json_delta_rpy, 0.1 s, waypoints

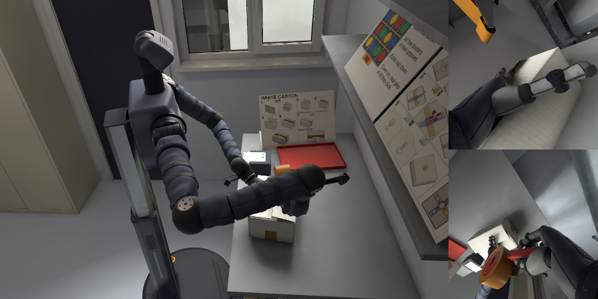R 404 -440 377, 2 91 -42, -8 -42 -91, 16, tips 16 31 124, 25 61 125, 6 62 124, -12 49 114, -16 26 75. L 414 -180 65, 22 -33 -92, -47 79 -40, 96, tips 123 -4 33, 25 -137 104, 4 -166 83, -20 -154 85, -30 -104 102. Base. Camera 86 -1143 1095, 14 81 -57, 97 -22 -8

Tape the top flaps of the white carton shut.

{"right": {"position": {"x": 3.5, "y": -2.8, "z": 8.0}, "rotation": {"roll": 0.9, "pitch": 0.0, "yaw": -0.4}, "grip": 0.01, "thumb": {"thumb_x": 4.9, "thumb_y": 42.2, "thumb_z": -22.8}, "index": {"index_x": -5.2, "index_y": -22.8, "index_z": -10.0}, "middle": {"middle_x": -0.5, "middle_y": -14.0, "middle_z": -5.2}, "ring": {"ring_x": 0.4, "ring_y": -1.5, "ring_z": -0.9}, "little": {"little_x": 2.9, "little_y": 0.6, "little_z": -0.8}}, "left": {"position": {"x": 1.6, "y": 1.8, "z": -11.3}, "rotation": {"roll": 1.6, "pitch": 2.2, "yaw": -0.2}, "thumb": {"thumb_x": 0.0, "thumb_y": 0.0, "thumb_z": -0.1}, "index": {"index_x": 1.1, "index_y": -5.9, "index_z": -6.9}, "middle": {"middle_x": 3.0, "middle_y": 5.0, "middle_z": 9.0}, "ring": {"ring_x": 4.0, "ring_y": 5.0, "ring_z": 8.0}, "little": {"little_x": -2.0, "little_y": -3.9, "little_z": -2.6}}}
